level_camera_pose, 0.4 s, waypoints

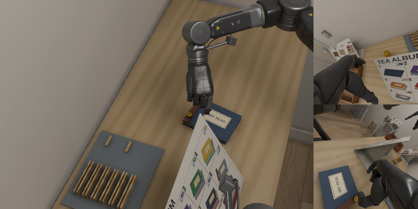R 121 988 808, 0 100 0, 10 0 -99, 39, tips 15 10 116, 15 84 116, 6 43 74, -10 40 66, -21 39 60. L 31 798 240, 0 100 0, 99 0 13, 96, tips 15 12 123, 21 -106 124, 4 -106 125, -13 -107 122, -28 -104 102. Base. Camera 1116, -2 78 63, 100 2 0
R530747452500600500510500401039t500500500i500500500m500500500r500500500l500500500 L508699310500600500599500513096t500500500i500500500m500500500r500500500l500500500 B500500500

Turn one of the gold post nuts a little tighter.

done
